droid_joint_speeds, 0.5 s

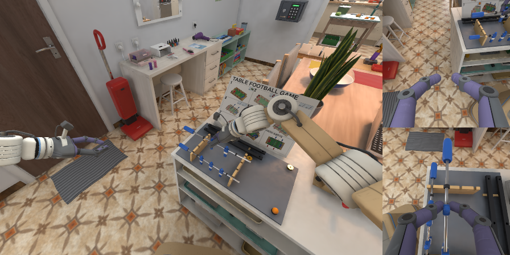R joints 60 8 -46 64 -70 -33 147, 522 -23 156, 29 48 -83, 86 -51 0, 5, tips 0 -11 145, 0 11 146. L joints -23 74 17 117 -42 -1 159, 407 382 208, 63 -44 -64, -57 -82 0, 17, tips 0 17 146, 0 -17 146. Torso joints 529. Base. Head 7 45. Camera 100 12 651, 70 9 -71, 12 -99 0

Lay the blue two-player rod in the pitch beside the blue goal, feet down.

[-0.01, 0.02, 0.01, 0.04, -0.01, 0.00, 0.02, 1.00, 0.000, 0.000, 0.000, 0.000, 0.000, 0.000, -0.02, -0.01, 0.03, 0.03, -0.01, -0.02, 0.01, 0.86, 0.000, 0.000, 0.000, 0.000, 0.000, 0.000, 0.000, -0.058, -0.078, 0.068, 0.00, 0.00]
